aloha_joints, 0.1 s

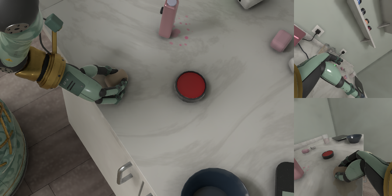R joints 89 -3 12 102 30 80 64, 447 -173 777, 78 25 -57, 30 -95 0, 13, tips 13 25 105, 17 51 106, 4 51 105. L joints 118 35 9 128 -59 73 75, 411 85 985, 27 -96 5, -96 -26 14, 81, tips 13 10 103, 18 -89 104, 3 -89 105. Torso joints 664. Camera 331 -531 1610, 18 34 -92, 96 -28 8
[2.068, 0.602, 0.153, 2.237, -1.021, 1.271, 1.314, 1.00, 0.013, 0.010, 0.103, 0.018, -0.089, 0.104, 0.003, -0.089, 0.105, 1.554, -0.055, 0.201, 1.783, 0.531, 1.396, 1.109, 0.17, 0.013, 0.025, 0.105, 0.017, 0.051, 0.106, 0.004, 0.051, 0.105, 0.664]

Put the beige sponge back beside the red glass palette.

[2.068, 0.604, 0.152, 2.236, -1.024, 1.270, 1.317, 1.00, 0.013, 0.010, 0.103, 0.018, -0.089, 0.104, 0.003, -0.089, 0.105, 1.570, 0.000, 0.153, 1.779, 0.470, 1.353, 1.125, 0.00, 0.013, 0.029, 0.104, 0.017, 0.049, 0.105, 0.003, 0.050, 0.104, 0.664]
